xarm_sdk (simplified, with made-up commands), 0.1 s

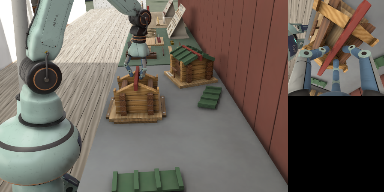R 379 101 173, -8 3 -100, 90 -42 -8, 40, tips 0 -28 146, 24 14 146, -25 14 147. Base. Camera -27 -947 604, 34 83 -43, 92 -40 -5
arm.set_servo_cartesian([378.5, 101.4, 173.1, -175.2, 0.5, 65.2])
arm.set_gripper_position(242)
arm.move_thumb(0.0, -28.4, 146.4)
arm.move_index(24.2, 13.9, 146.4)
arm.move_middle(-24.5, 14.2, 146.6)
base.move(0.0, 0.0, 0.0)

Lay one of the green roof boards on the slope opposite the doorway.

arm.set_servo_cartesian([372.3, 84.9, 188.6, -175.4, 0.7, 62.2])
arm.set_gripper_position(263)
arm.move_thumb(0.0, -31.4, 146.4)
arm.move_index(27.2, 15.5, 146.4)
arm.move_middle(-27.2, 15.7, 146.6)
base.move(0.0, 0.1, 0.0)
